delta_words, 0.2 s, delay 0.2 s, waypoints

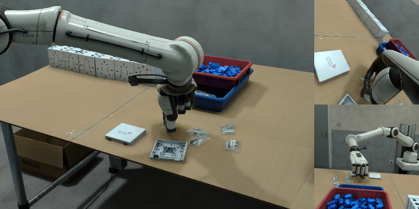R 23 516 954, 1 100 2, -6 -2 100, 0, tips 24 57 154, 27 75 156, 9 62 95, -14 58 85, -30 58 76. Camera 529, -1 42 91, 100 2 0

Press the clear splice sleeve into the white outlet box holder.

R up 13 away 1 tipaway 0t500502499i500499499m500500498r499502497l500501498
